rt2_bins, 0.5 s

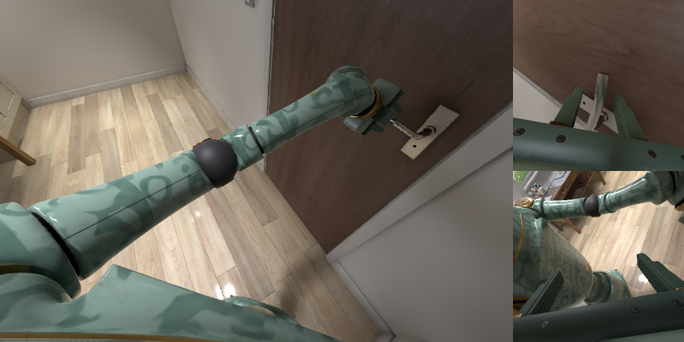R 334 -224 1210, -6 81 -58, 94 -15 -31, 110. L 629 -203 1025, 49 -69 -52, 38 -37 85, 46. Camera 155 19 1324, 59 16 -79, 26 -96 0

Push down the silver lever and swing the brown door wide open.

0 128 128 128 128 128 128 0 134 119 121 128 129 129 155
